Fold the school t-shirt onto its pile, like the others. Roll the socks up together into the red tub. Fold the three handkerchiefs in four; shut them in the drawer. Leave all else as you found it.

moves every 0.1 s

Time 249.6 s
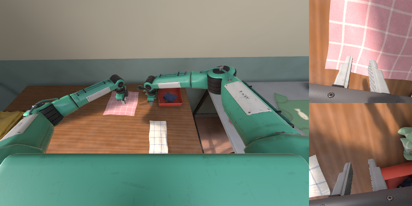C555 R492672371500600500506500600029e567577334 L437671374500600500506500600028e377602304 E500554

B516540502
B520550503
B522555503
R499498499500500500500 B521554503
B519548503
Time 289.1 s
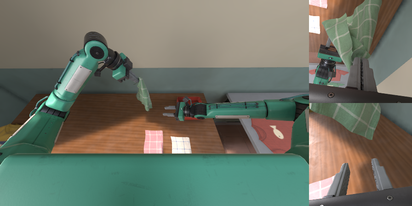C555 R513649338412541525527500596039e636578296 L476592349549585518491484598002e384603308 E500554

hold
hold
hold
hold
hold
R499499500499501501500
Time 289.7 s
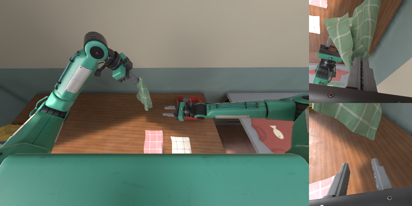C555 R513649338412541525527500596039e636578296 L476592349549585518491484598002e384603308 E500554

R498500501497502502503
R497500502493503504500
R495500504490503506503
R494501506488504508500
R494502506486505509503
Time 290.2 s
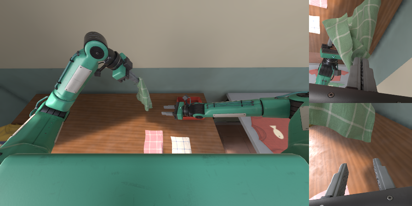C555 R511649341410536524532518593048e634578299 L476592349549585518491484598002e384603308 E500554

R494501506485506509500
R494500507485506509500
R494501506486506509500
R494501507486506509504
R494502507485506509500
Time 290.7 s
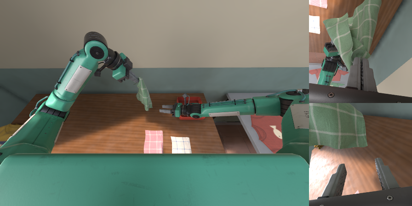C555 R508650345407527525536548580051e630580303 L476592349549585518491484598002e384603308 E500554

R494501507485506509500
R494501506486506510500
R495501507486506509504
R495501506487505508500
R495500506489505507500
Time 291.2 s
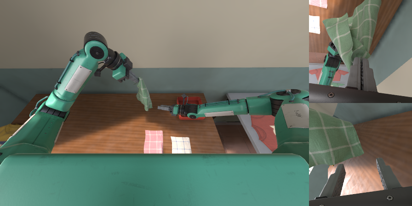C555 R506651349406519529533571562055e626583306 L476592349549585518491484598002e384603308 E500554

R497500504492503505500
R498500501495502503500
hold
hold
hold
R500500498501501500500
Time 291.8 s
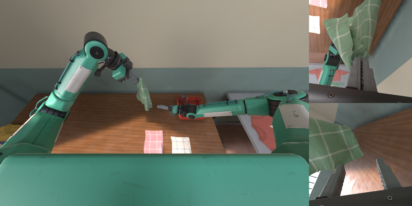C555 R505651350406517530532576556055e625584306 L476592349549585518491484598002e384603308 E500554

R500501497504502499500
R500502495507503497500
R500504494511504496497e506519485
R499505494514506495500e506527479
R498505494515507494497e506533474
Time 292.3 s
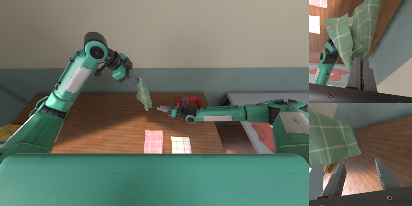C555 R505654348409517539540566564052e628593299 L476592349549585518491484598002e384603308 E500554

R498505494516507493500e504535472
R499504495516507493500e501532474
R497503496517507494500e497528479
R496503497517507494497
R496503499517507493500
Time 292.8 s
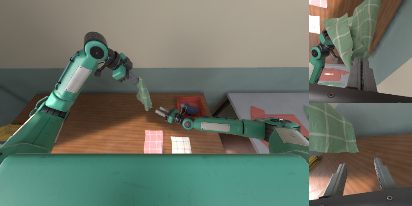C555 R504656346417514554555540573049e628609287 L476592349549585518491484598002e383603309 E500554

R496503500516507493500
R495502500516507493500
R494500500516507493497
R494500500516507493500
R494499500516507494500
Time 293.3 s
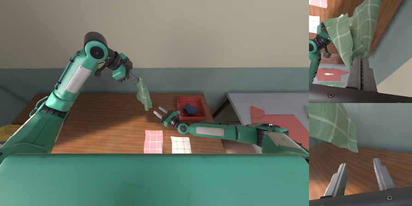C555 R501657347426506567567511573046e623616285 L476592349549585518491484598002e384603308 E500554

R493499500516507494500
R491498502516507494497
R488498504516507493500
R485498506516507493500e478514507
R483498508516507493500
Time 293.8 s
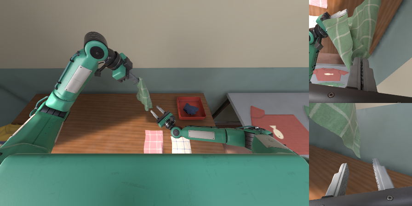C555 R496657349435494575575483564043e614624285 L476592349549585518491484598002e384603309 E500554

R483497510516506494500
R484497511513505495500
R486497511509504496497
R488496511505503498500
R489494512
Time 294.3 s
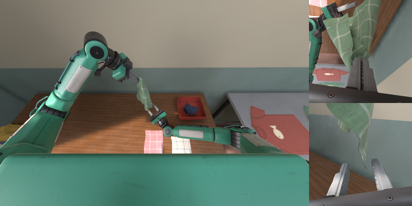C555 R488655355440483578578464552040e604629288 L476592349549585518491484598002e384603308 E500554

R490492513
R492493512
R494495508
R497496505
R499497502
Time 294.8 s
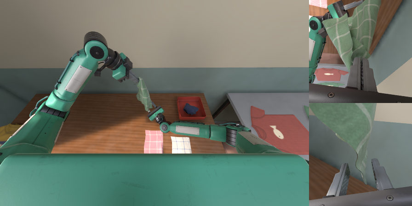C555 R484653360440483578578464552040e600629291 L476592349549585518491484598002e384603308 E500554

hold
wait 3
R501499499
R502499499
hold
hold
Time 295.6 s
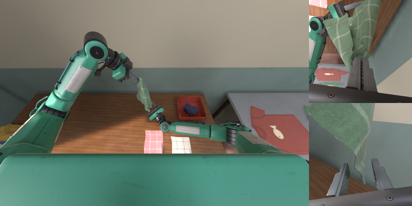C555 R484653360440483578578464552040e600629291 L476592349549585518491484598002e384603308 E500554

hold
R501499498
R503498497500500500492e503496503
R506498495
R508498494500500500490
R508500493
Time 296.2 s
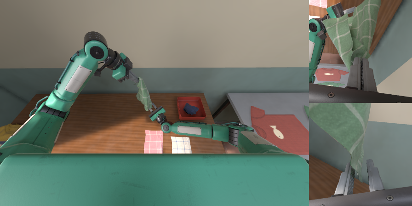C555 R487652359440483579578465552022e602628291 L476592349549585518491484598002e384603308 E500554

R507499495
hold
hold
R500499499500499500486
hold
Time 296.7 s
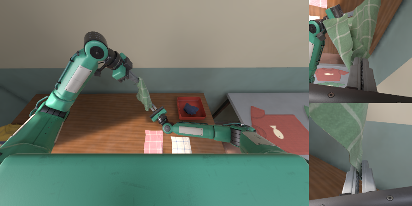C555 R488652358440483578578465552006e604628290 L476592349549585518491484598002e384603308 E500554

hold
hold
hold
hold
R500499499500500500494
hold
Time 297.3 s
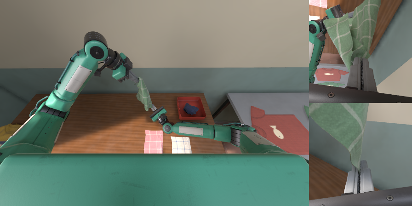C555 R488652358440483578578465552002e604628290 L476592349549585518491484598002e384603308 E500554

hold
hold
hold
hold
hold
Re498506492
